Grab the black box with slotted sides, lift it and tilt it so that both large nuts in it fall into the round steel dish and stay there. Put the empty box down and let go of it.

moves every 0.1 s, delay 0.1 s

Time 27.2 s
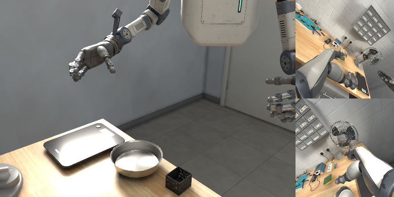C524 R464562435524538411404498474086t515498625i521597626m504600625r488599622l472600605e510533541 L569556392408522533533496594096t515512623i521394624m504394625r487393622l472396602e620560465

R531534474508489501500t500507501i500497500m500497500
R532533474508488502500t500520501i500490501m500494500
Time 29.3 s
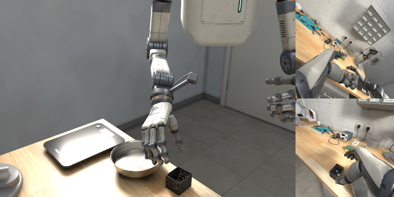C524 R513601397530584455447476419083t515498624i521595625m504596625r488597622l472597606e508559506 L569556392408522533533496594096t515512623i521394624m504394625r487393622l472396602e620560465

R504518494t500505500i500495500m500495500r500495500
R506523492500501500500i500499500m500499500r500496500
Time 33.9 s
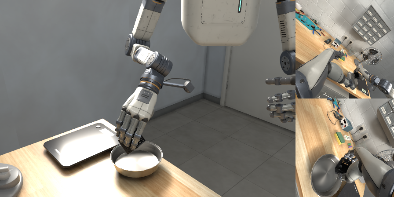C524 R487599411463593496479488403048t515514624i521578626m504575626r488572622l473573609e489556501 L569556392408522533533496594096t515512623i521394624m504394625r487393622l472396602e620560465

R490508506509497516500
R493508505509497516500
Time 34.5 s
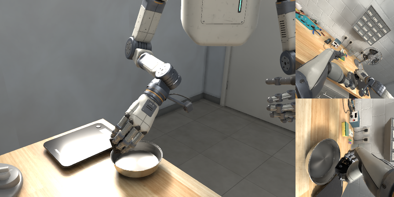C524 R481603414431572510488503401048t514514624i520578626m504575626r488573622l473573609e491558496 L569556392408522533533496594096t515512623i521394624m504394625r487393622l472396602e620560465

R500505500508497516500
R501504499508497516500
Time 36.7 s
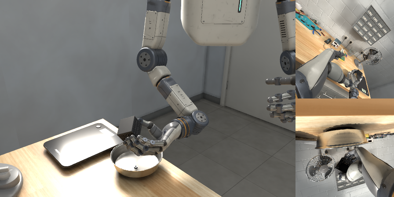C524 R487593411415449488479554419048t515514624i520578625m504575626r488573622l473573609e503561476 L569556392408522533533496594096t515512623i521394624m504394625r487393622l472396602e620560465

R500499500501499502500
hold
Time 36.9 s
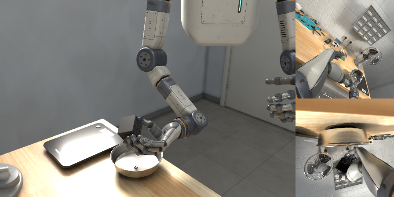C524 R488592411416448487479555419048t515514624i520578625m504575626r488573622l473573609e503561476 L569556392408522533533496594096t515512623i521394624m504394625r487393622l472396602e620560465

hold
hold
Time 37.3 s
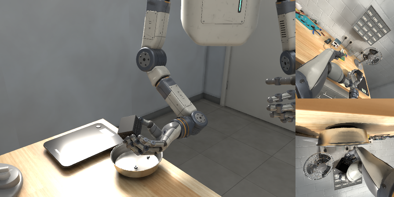C524 R488592411416448487479555419048t515514624i520578625m504575626r488573622l473573609e503561476 L569556392408522533533496594096t515512623i521394624m504394625r487393622l472396602e620560465

R503497498495502492500
R505495497493503488500
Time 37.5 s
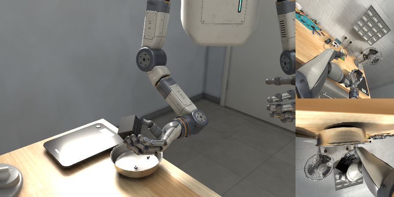C524 R488592411413452490481553417048t515514624i520578625m504575626r488573622l473573609e503561476 L569556392408522533533496594096t515512623i521394624m504394625r487393622l472396602e620560465

R506494496492504485500
R506494495492505484500
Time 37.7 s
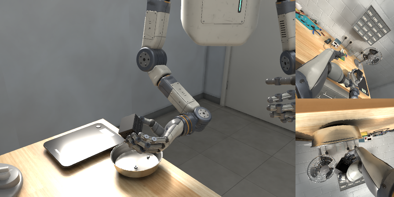C524 R489591410408462495484550415048t515514624i520578625m504575626r488573622l473573609e503561476 L569556392408522533533496594096t515512623i521394624m504394625r487393622l472396602e620560465

R507494495491504484500
R507494494491504484500
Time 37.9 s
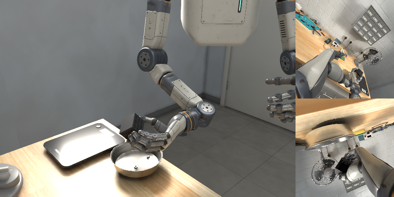C524 R490590409404473501487545412048t515514624i520578625m504575626r488573622l473573609e504561476 L569556392408522533533496594096t515512623i521394624m504394625r487393622l472396602e620560465

R508495494491504484500
R508495493491504484500e502500496
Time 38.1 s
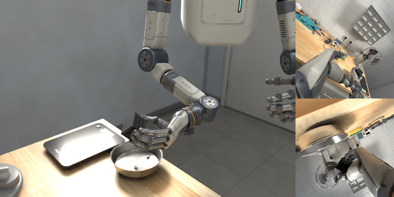C524 R492590408401485505489541409048t515514624i520578625m504575626r488573622l473573609e505561476 L569556392408522533533496594096t515512623i521394624m504394625r487393622l472396602e620560465

R508495493491504484500
R508495493492504484500
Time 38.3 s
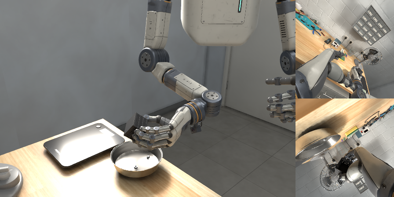C524 R493589407400498509491536407048t515514624i520578625m504575626r488573622l473573609e505561475 L569556392408522533533496594096t515512623i521394624m504394625r487393622l472396602e620560465

R509495493492504483500
R509496493491505484500
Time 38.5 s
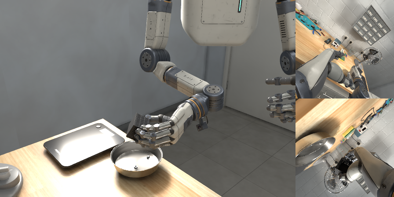C524 R495589406401511512492531405048t515514624i520578625m504575626r488573622l473573609e506561475 L569556392408522533533496594096t515512623i521394624m504394625r487393622l472396602e620560465

R509497493491505484500
R509497492492504484500
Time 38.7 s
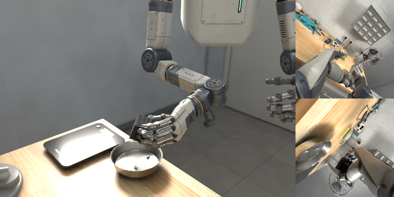C524 R497588404404524514492525404048t515514624i520578625m504575626r488573622l473573609e508561474 L569556392408522533533496594096t515512623i521394624m504394625r487393622l472396602e620560465

R509497492492504484500
R509497493491504484500
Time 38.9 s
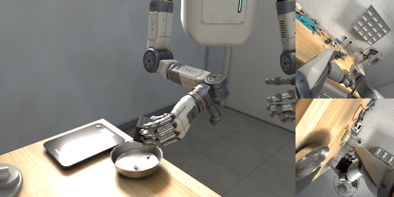C524 R499588402408536515492520402048t515514624i520578625m504575626r488573622l473573609e509561474 L569556392408522533533496594096t515512623i521394624m504394625r487393622l472396602e620560465

R509498493491504484500
R508499493491504484500
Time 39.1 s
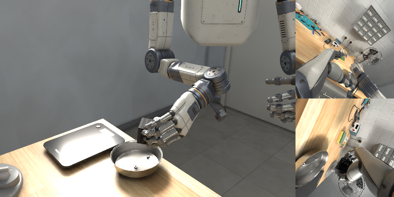C524 R502588401414548515491514401048t515514624i520578625m504575626r488573622l473573609e510562474 L569556392408522533533496594096t515512623i521394624m504394625r487393622l472396602e620560465

R508499493492504483500e497499498
R508500494492504484500t499515498m501493498e492499496
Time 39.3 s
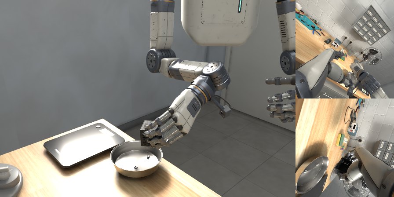C524 R504589399421560514489509401048t515514624i520578625m504575626r488573622l473573609e510561474 L569556392408522533533496594096t515512623i521394624m504394625r487393622l472396602e620560465

R507500494492504484500e489499495
R507501494492504484500e486498495
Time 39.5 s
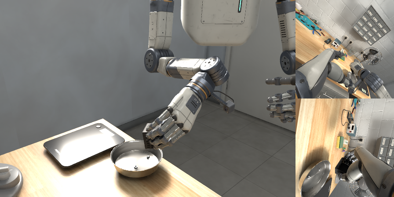C524 R506589398429570512487504401048t515514624i520578625m504575626r488573622l473573609e508561473 L569556392408522533533496594096t515512623i521394624m504394625r487393622l472396602e620560465

R507501494492504483500e484497495
R507502494492505483500e482496496
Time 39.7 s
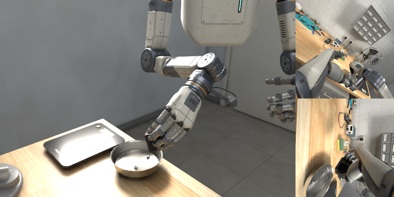C524 R507590396439579510484500401048t514514624i521578625m504575626r488573622l473573609e504561472 L569556392408522533533496594096t515512623i521394624m504394625r487393622l472396602e620560465

R506503495492505484500e486498500
R506504495492504483500
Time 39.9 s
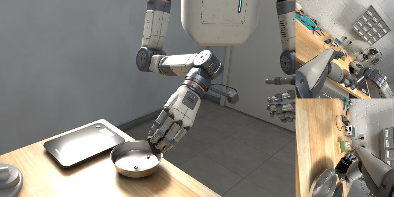C524 R509591395449586506480495402048t514514624i521578625m504575626r488573622l473573609e501560472 L569556392408522533533496594096t515512623i521394624m504394625r487393622l472396602e620560465

R506505496492504483500
R505505496492505484500
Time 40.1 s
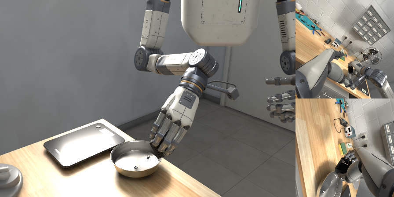C524 R511592394461592502476492403048t514514624i521578625m504575626r488573622l473573609e500560474 L569556392408522533533496594096t515512623i521394624m504394625r487393622l472396602e620560465

R505505496492504484500
R505506496491504483500
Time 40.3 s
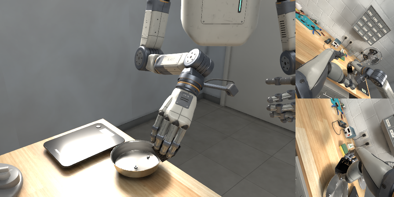C524 R513593393472596497472489405048t514514624i521578625m504575626r488573622l473573609e500561477 L569556392408522533533496594096t515512623i521394624m504394625r487393622l472396602e620560465

R504507497491504483500
R503508497492504484500
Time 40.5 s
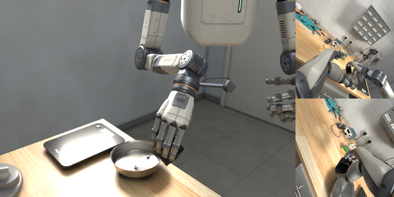C524 R514595392485598491467486406048t514514624i521578625m504575626r488573622l473573609e500561480 L569556392408522533533496594096t515512623i521394624m504394625r487393622l472396602e620560465

R503508497492504484500
R502509498492505484500
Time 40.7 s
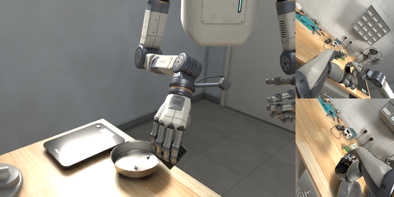C524 R515597391497599485463485408048t514514624i521578625m504575626r488573622l473573609e500561483 L569556392408522533533496594096t515512623i521394624m504394625r487393622l472396602e620560465

R502510499492505483500
R502511499492504483500
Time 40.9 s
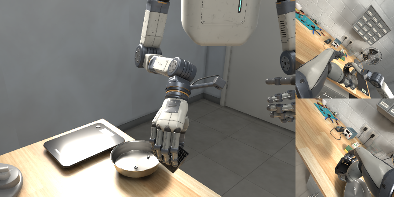C524 R516599390508597479457484411048t514514624i521578625m504575626r488573622l473573609e500561487 L569556392408522533533496594096t515512623i521394624m504394625r487393622l472396602e620560465

R501512499492504483500
R501515499492504484500
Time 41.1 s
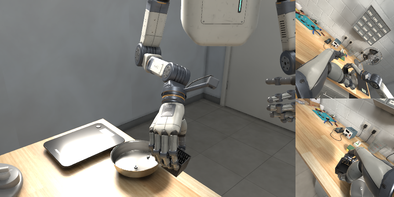C524 R517601389520594473453485413048t514514624i521578625m504575626r488573622l473573609e499561490 L569556392408522533533496594096t515512623i521394624m504394625r487393622l472396602e620560465

R502518499493504485500t501515499
R502522498494504487500
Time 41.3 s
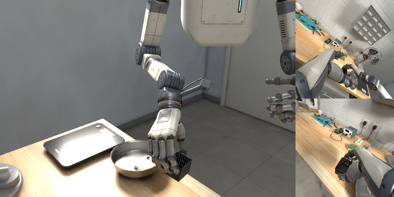C524 R517605389530590467449486415048t514514624i521578625m504575626r488573622l473573609e500561492 L569556392408522533533496594096t515512623i521394624m504394625r487393622l472396602e620560465

R501524499495503491500e504500501
R501522500e499500498
